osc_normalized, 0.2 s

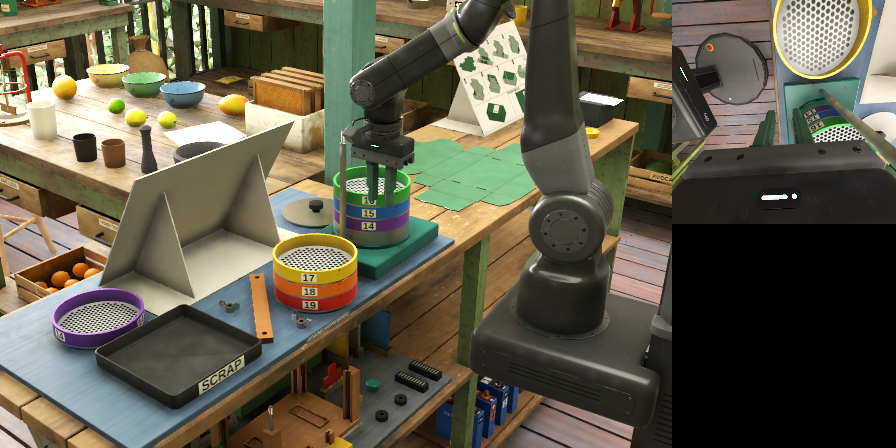R 424 -18 196, 0 0 -100, 100 -7 0, 24. Camera -261 1218 796, 49 -77 -42, -84 -54 0

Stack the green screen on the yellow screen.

[0.013, -0.275, 0.111, 0.000, 0.000, 0.000, 0.55]
